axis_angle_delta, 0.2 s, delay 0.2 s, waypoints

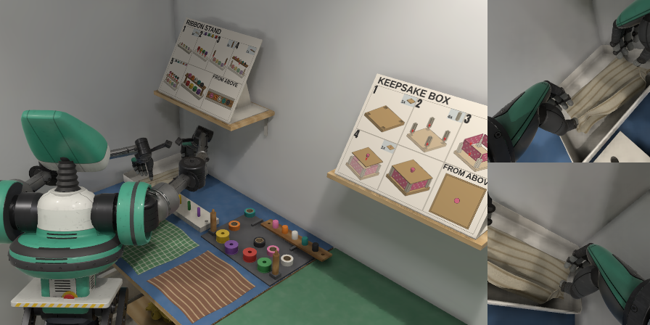R 789 -282 66, 8 8 -99, 86 50 11, 26, tips 15 26 124, 21 67 125, 4 68 125, -13 68 121, -28 70 109. L 667 -136 68, 11 -10 -99, -91 -41 -6, 26, tips 15 -26 125, 21 -67 125, 4 -67 126, -13 -68 122, -27 -70 109. Base. Camera -1272 -533 1165, 88 0 -47, 1 -100 1

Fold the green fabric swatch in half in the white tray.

right position: -1.0 0.2 4.8; rotation: 0.29 -0.66 -0.69 2.4; gripper: 2.7; thumb: 0.0 -0.1 0.0; index: 0.0 0.1 0.0; middle: 0.0 0.1 0.0; ring: 0.0 0.0 0.0; little: 0.0 -0.1 0.0
left position: -1.0 0.6 4.6; rotation: -0.06 -0.47 -0.88 3.8; gripper: 2.6; thumb: 0.0 0.0 0.0; index: 0.0 0.0 0.0; middle: 0.0 -0.1 0.0; ring: 0.0 0.0 0.0; little: 0.0 0.1 0.1
base: 0.1 0.0 0.0
